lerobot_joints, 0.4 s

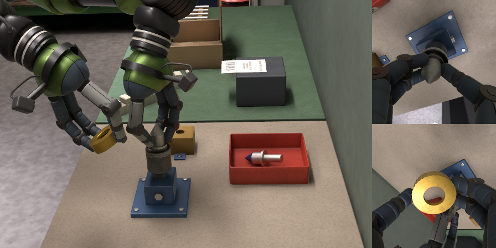R joints -29 -7 108 -39 -47 -120, 533 -33 180, 42 18 -89, -89 25 -38, 42, tips 0 -31 145, 12 28 146, -12 28 146. L joints -11 18 79 35 -96 93, 556 80 126, 1 8 -100, -20 -98 -8, 13, tips 0 15 145, 12 -15 146, -12 -16 147. Torso joints 810. Camera 998 -705 598, -39 80 -45, 91 42 -5
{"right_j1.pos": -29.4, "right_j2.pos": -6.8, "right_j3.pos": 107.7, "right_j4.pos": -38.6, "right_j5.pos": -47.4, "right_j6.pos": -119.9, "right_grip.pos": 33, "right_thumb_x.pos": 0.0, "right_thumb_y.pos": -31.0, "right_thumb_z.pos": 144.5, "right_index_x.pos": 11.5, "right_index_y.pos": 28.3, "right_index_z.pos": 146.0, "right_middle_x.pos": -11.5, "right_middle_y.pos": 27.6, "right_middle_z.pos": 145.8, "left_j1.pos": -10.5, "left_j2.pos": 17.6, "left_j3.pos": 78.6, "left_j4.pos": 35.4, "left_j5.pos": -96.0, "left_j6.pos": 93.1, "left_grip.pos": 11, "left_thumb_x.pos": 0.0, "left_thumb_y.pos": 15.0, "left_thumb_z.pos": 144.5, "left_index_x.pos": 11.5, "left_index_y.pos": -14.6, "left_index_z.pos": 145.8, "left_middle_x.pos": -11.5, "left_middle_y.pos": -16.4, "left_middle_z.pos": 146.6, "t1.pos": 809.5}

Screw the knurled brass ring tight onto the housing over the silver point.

{"right_j1.pos": -29.4, "right_j2.pos": -6.8, "right_j3.pos": 107.7, "right_j4.pos": -38.6, "right_j5.pos": -47.4, "right_j6.pos": -119.9, "right_grip.pos": 21, "right_thumb_x.pos": 0.0, "right_thumb_y.pos": -1.9, "right_thumb_z.pos": 134.6, "right_index_x.pos": 11.5, "right_index_y.pos": 5.3, "right_index_z.pos": 138.0, "right_middle_x.pos": -11.5, "right_middle_y.pos": 6.0, "right_middle_z.pos": 138.9, "left_j1.pos": -10.5, "left_j2.pos": 17.6, "left_j3.pos": 77.9, "left_j4.pos": 35.4, "left_j5.pos": -95.4, "left_j6.pos": 92.6, "left_grip.pos": 12, "left_thumb_x.pos": 0.0, "left_thumb_y.pos": 16.8, "left_thumb_z.pos": 144.5, "left_index_x.pos": 11.5, "left_index_y.pos": -16.1, "left_index_z.pos": 145.7, "left_middle_x.pos": -11.5, "left_middle_y.pos": -17.9, "left_middle_z.pos": 146.6, "t1.pos": 809.6}
